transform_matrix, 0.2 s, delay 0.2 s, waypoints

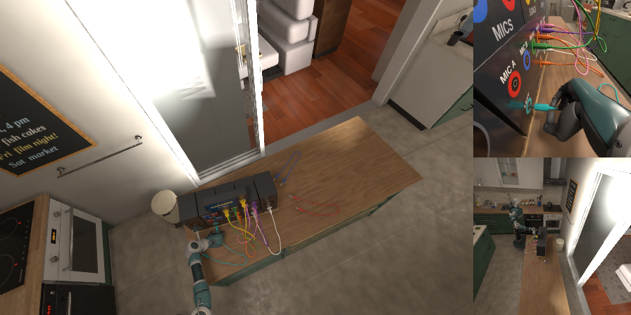R 759 -239 894, 54 15 -83, 23 -97 -2, 3, tips 17 30 107, 19 52 108, 6 44 74, -10 41 66, -21 39 60. Base. Camera 529 -598 2213, 49 23 -84, 22 -97 -14
matrix: 0.810 0.229 0.539 0.759 0.177 -0.973 0.146 -0.239 0.558 -0.023 -0.829 0.894; gripper: 0.003; thumb: 0.017 0.030 0.107; index: 0.019 0.052 0.108; middle: 0.006 0.044 0.074; ring: -0.010 0.041 0.066; little: -0.021 0.039 0.060
base: 0.000 0.000 0.000

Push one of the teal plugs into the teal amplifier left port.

matrix: 0.810 0.229 0.540 0.760 0.177 -0.973 0.147 -0.238 0.559 -0.023 -0.829 0.895; gripper: 0.000; thumb: 0.018 0.039 0.103; index: 0.021 0.044 0.103; middle: 0.006 0.044 0.071; ring: -0.010 0.041 0.063; little: -0.021 0.039 0.056
